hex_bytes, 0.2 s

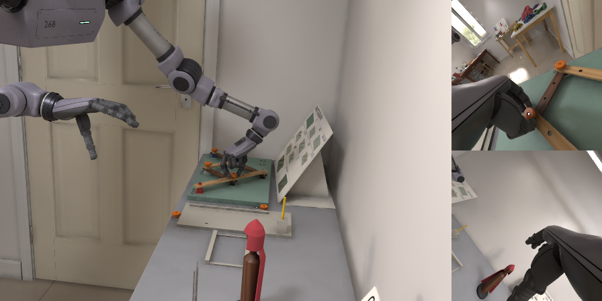R -235 344 1087, 66 71 -26, 75 -64 14, 96, tips 15 -12 123, 26 105 124, 5 106 125, -16 106 122, -40 102 103. L 64 625 1659, 0 100 0, 97 0 23, 20, tips 15 -29 124, 22 -65 125, 5 -64 125, -12 -43 56, -28 -40 51. Base. Camera 690, 2 31 95, 100 -6 0

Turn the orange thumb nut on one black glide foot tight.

80080080080080080000080080080080080080080080080080080080080080080080B7F780080080135FC7B80080E8008007F38008007F3800800800800800800800800800800
